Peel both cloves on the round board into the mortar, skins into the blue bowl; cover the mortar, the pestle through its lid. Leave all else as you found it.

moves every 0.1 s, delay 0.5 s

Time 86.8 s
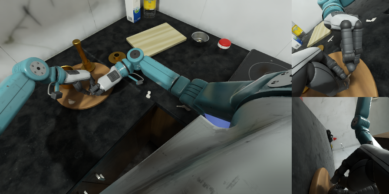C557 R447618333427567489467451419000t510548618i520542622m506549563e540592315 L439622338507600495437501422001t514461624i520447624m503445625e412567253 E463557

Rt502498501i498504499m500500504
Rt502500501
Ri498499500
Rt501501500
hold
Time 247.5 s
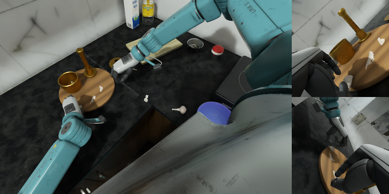C557 R469621353471596502413474458000t515536624i516558626m506544574e551533345 L424635325476590535551543425010t518471607i517435608m506457574e422600220 E463557

L500505500
L500504500
L500504500
L500504500i500501500
hold
hold
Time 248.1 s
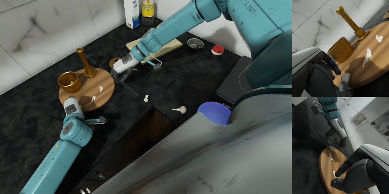C557 R469621353471596502413474458000t515536624i516558626m506544574e551533345 L424638325476590535551543425010t518471607i517435608m506457574e423600221 E463557

L500505500
L500506499
L500507499
hold
L499508499i500502501
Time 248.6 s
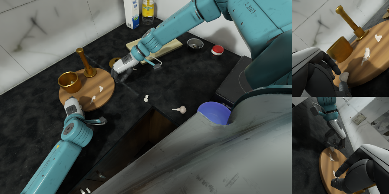C557 R469621353471596502413474458000t515536624i516558626m506544574e551533345 L424639325476590536551543426010t518471606i517435608m506457574e423600221 E463557

L499509499
Li500503501
hold
hold
L499510499
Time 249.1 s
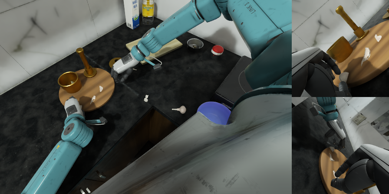C557 R469621353471596502413474458000t515536624i516558626m506544574e551533345 L424639326476590536551543426010t517471606i517434607m506457574e423600221 E463557

L500511499
L500512499t500501502i500504501
L499513498
L499514498t501501502
L499515498
hold
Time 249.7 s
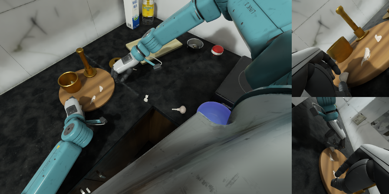C557 R469621353471596502413474458000t515536624i516558626m506544574e551533345 L424639326476590536551544426010t517471606i517434608m506457574e423600221 E463557

hold
L499511498i501505500
L499508498t502502503
L499505498
L500502498e497499501
Li500505500
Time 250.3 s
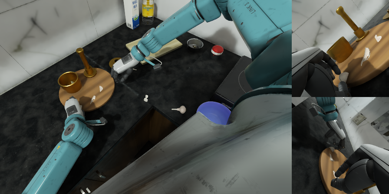C557 R469621353471596502413474458000t515536624i516558626m506544574e551533345 L424639326476590537551544426010t517470606i517434608m506457574e423600221 E463557

L500503497
L499504496t500501500i500503499
L499504496
L500504495t499500499i500502499
L500504495i500501500
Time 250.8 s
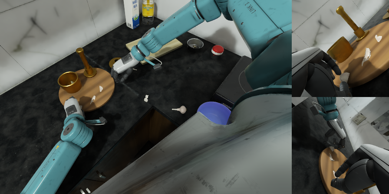C557 R469621353471596502413474458000t515536624i516558626m506544574e551533345 L424638325476590536551543426010t519471608i518436608m506457574e422600220 E463557

hold
L500503498i500500501
Lt500499499
Li500499500
hold
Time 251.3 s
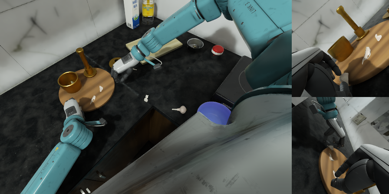C557 R469621353471596502413474458000t515536624i516558626m506544574e551533345 L424638324476590536551543426009t518472607i518438607m506457574e422600219 E463557

hold
L500500499499498500500
L500498499499495500500i499500501
L500497500500489500500
L501498502500485500500
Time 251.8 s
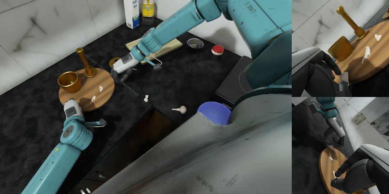C557 R469621353471596502413474458000t515536624i516558626m506544574e551533345 L424638323476590536551543426009t518471606i518436607m506457574e422600219 E463557

L503499502500483500500
L502499501500485501500
L501499500500490501500
hold
hold
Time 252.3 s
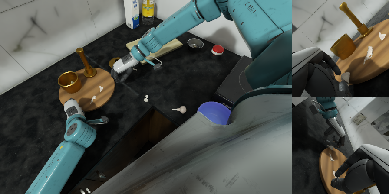C557 R469621353471596502413474458000t515536624i516558626m506544574e551533345 L425638323472591532561542433009t518470606i517436608m506457574e428601222 E463557

L501501500500507500500
L501501500500513500500
L500501499500510500500
L500502500
L501503500
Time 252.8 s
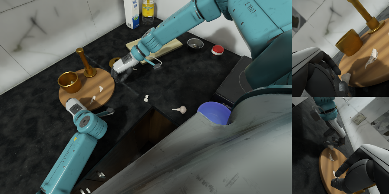C557 R469621353471596502413474458000t515536624i516558626m506544574e551533345 L425637323467590527570543443009t518470606i517436608m506457574e434601226 E463557

L501503500
Li500500499
hold
hold
hold
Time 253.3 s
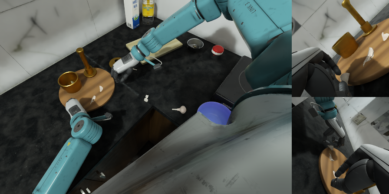C557 R469621353471596502413474458000t515536624i516558626m506544574e551533345 L425638323470590531563543435009t518470606i517436608m506457574e430602223 E463557

L500501500
L500502500
L500503500
L500504500i500500501
L500504500e497499501
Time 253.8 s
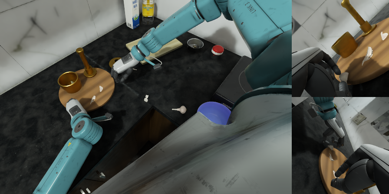C557 R469621353471596502413474458000t515536624i516558626m506544574e551533345 L425638323470590531563543435010t518470606i518435607m506457574e430602223 E463557

L500505500t499501500
Li500501501
Lt499501501
Lt500500501
Lt500497499i500503499m500500498
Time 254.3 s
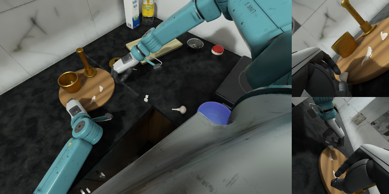C557 R469621353471596502413474458000t515536624i516558626m506544574e551533345 L425639323470590531563543435010t518470606i518435607m506457574e430602223 E463557

Lm500500497
Lm500500497
L500506499m500500497
L500507499
hold
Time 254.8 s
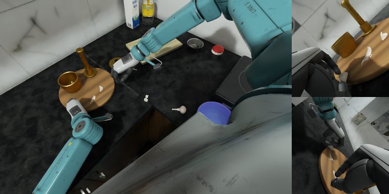C557 R469621353471596502413474458000t515536624i516558626m506544574e551533345 L425639323470590531563543435009t517470606i518435607m506456574e429601223 E463557

L500508499
hold
hold
hold
hold
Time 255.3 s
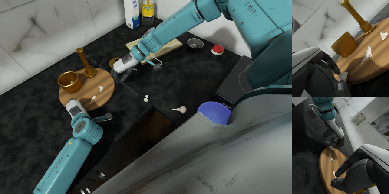C557 R469621353471596502413474458000t515536624i516558626m506544574e551533345 L425639324470590532562544435007t517467604i518435605m506456570e429601223 E463557

hold
hold
L500508499
L500509499
L500510499
hold
hold
hold
L500501501500500500500
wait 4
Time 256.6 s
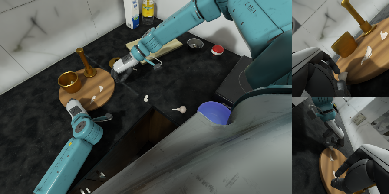C557 R469621353471596502413474458000t515536624i516558626m506544574e551533345 L425639324470590532562544435007t517467604i518435605m506456570e429602223 E463557

L500500500500500500500
hold
Lt501499500i500502500
Li500502500
L500500500
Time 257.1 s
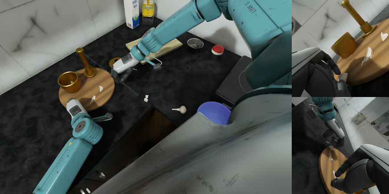C557 R469621353471596502413474458000t515536624i516558626m506544574e551533345 L425639324470590532562544436006t517467604i518436606m506456570e429601223 E463557

Lt500499501i500502500
Li500502500
Lt500499500i500502500
Lt500499500i500502500
L500505499i500501500m500500501
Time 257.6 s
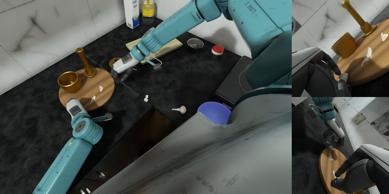C557 R469621353471596502413474458000t515536624i516558626m506544574e551533345 L425638324470590532562544436005t518467604i518437606m506456570e430602223 E463557

L500511498498500499500t500504501i500498501m500500502
L500513497t499507502i499495502m500501503
Lt499508503i499495503m500500503
L499511498t499507502i499495503
Lt500505501i499496504m500499502
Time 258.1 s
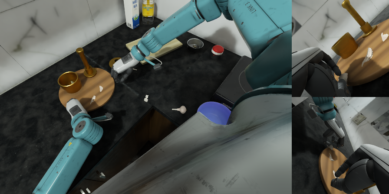C557 R469621353471596502413474458000t515536624i516558626m506544574e551533345 L425638324470590532562544436003t518466605i518438606m506457570e430602223 E463557

Lt500502499
L498509497t500500499i499498504
Li499499505
Lt500499500i499499505
Li499499505
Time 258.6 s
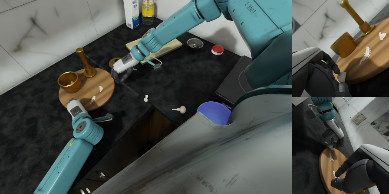C557 R469621353471596502413474458000t515536624i516558626m506544574e551533345 L426639324470590532562544435013t517473607i518433605m506457573e430602223 E463557

L497510498i499499505
hold
hold
L497508498i499499504
L498506499499500500500
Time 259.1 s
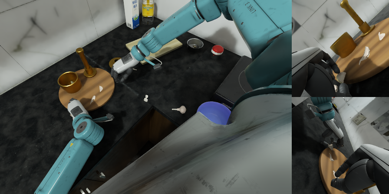C557 R469621353471596502413474458000t515536624i516558626m506544574e551533345 L426639324470590532562544435015t517474606i517431606m506456574e430602223 E463557

L499504500
L499502500i499500503
L499500500
L499498500
L499494500i500501500
L500493500i500501498
